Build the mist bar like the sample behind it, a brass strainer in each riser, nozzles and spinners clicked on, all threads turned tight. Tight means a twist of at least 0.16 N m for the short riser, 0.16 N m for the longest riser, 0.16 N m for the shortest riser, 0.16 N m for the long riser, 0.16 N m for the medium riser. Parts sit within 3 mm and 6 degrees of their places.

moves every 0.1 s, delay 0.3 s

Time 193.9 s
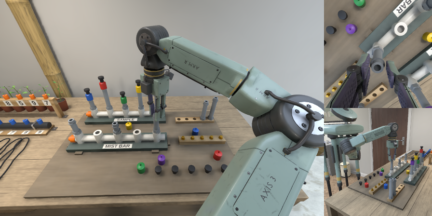C536 R494581352500600500420500560029e563551302 E500535

R500501500499437500500e500497498
R500500500499439500500e501500499
R500500499500438500500e500499499
R500500500500438500500e500499499
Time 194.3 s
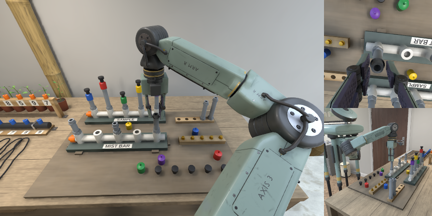C536 R494581352500600500403501475029e563552303 E500535

R501500500500439500500e501501500
R501500500500438500500e500500500
R500500500500437500500e500500500
R500500500500439500500e500501501
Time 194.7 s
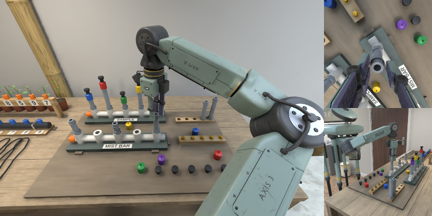C536 R494581352500600500468500405029e563552302 E500535

R500500500500438500500e500498499
R500500500500438500500e500501501
R500500500500437499500e499501501
R500500501500438500500e499498499
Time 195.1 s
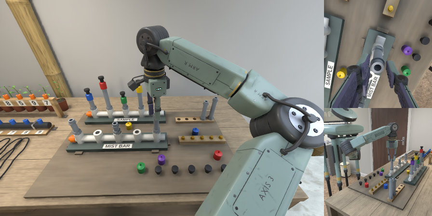C536 R494581352500600500553500415029e563552302 E500535

R500500500500438500500e500502501
R500499500500439500500e500500501
R500500500500442499486e499505504
R500501501500462499500
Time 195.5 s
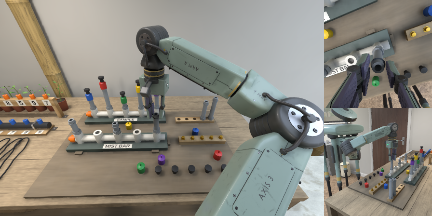C536 R494581352500600500598500479029e563552302 E500535

hold
R501500500500498500500
hold
hold
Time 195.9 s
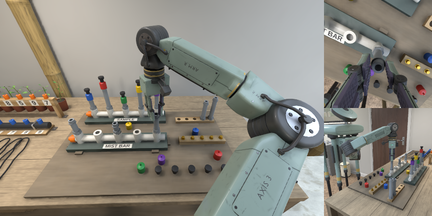C536 R494581352500600500585500552020e563554304 E500535

hold
hold
R500499499500525500500
R500499499500549500500e500478486
R500500499500561500500
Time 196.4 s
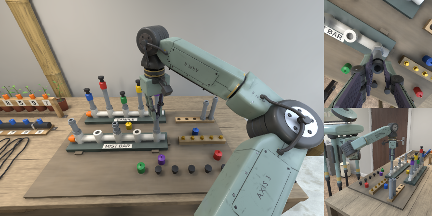C536 R494581352500600500585500552019e563554304 E500535

R500500499500563500500
R499500499500562500500e498484490
R499500499500561500500e499495497
R499500499500561500500e499497499
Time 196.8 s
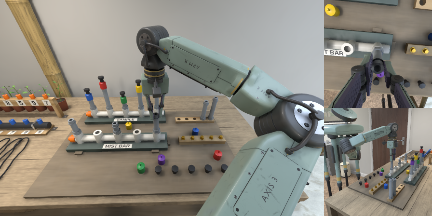C536 R494581352500600500600500500019e563547299 E500535

R499500499500562500500e500499499
R499499500500562500500e500502502
R499499500500562500500e500501501
R499500500501561500500e501501500
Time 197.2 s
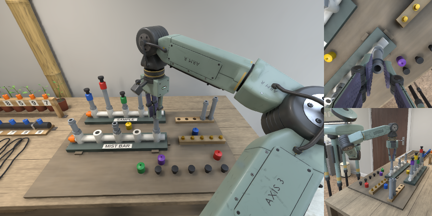C536 R494582352500600500553500415019e562543296 E500535

R499500500501561500500e501502501
R499500500501561501500e501505503
R499499501501561501500e500501501
R499499501501563500500e500499499
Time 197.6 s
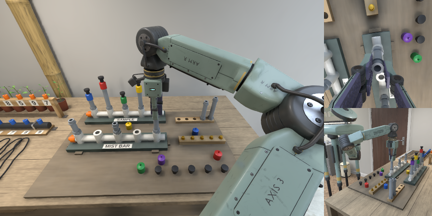C536 R494582352501600500478500402019e562543297 E500535

R499499501500563500500e499500501
R500499501500563500500e500501501
R500500500501562500500e500498499
R500500500501562500500e500500500
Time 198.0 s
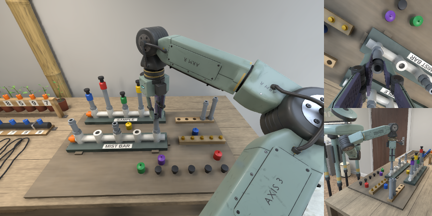C536 R494582352500600500406500465019e562544297 E500535

R500499500500563500500e500501501
R500499500500563500500e499498499
R500499500500557500510e500501500
R500499500500536500500
